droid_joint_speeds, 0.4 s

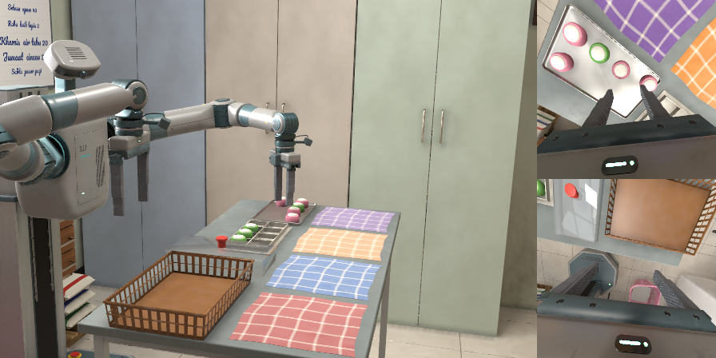R joints 131 66 -103 130 -62 98 -116, 403 -332 202, 0 0 -100, 0 -100 0, 128. L joints 102 46 -100 90 -82 89 -96, 656 320 69, 0 -1 -100, 66 -75 0, 62. Torso joints 558. Base. Camera 1005 -1646 569, -20 96 -21, 98 20 2

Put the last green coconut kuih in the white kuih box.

[0.01, 0.00, 0.00, -0.01, 0.01, 0.01, 0.00, 0.00, 0.01, 0.08, -0.07, -0.37, 0.01, 0.00, -0.46, 0.51, -0.005, 0.000, 0.000, 0.000]
